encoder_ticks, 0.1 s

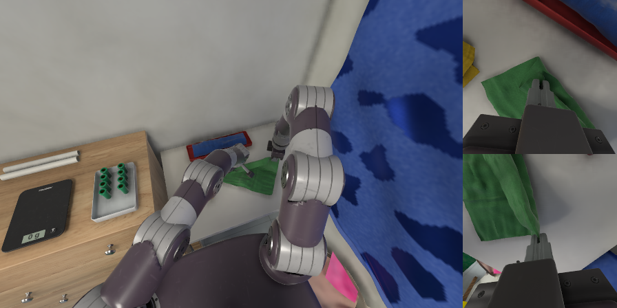R joints 28 34 30 88 -1 20 -86, 446 -398 105, 12 -7 -99, 84 -53 14, 3. L joints -47 88 -11 53 -26 38 83, 516 -213 24, 36 1 -93, 27 -96 9, 4. Torso joints 731. Base. Head -20 52. Camera 13 -29 823, 58 -21 -79, -34 -94 0
2370,2429,2392,3047,2042,2278,1072,3,1513,3054,1919,2656,1757,2482,2988,4,731,0,0,2048,1820,2640

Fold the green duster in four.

2370,2429,2392,3047,2042,2277,1072,2,1514,3047,1921,2666,1754,2477,2990,0,731,0,0,2048,1820,2640
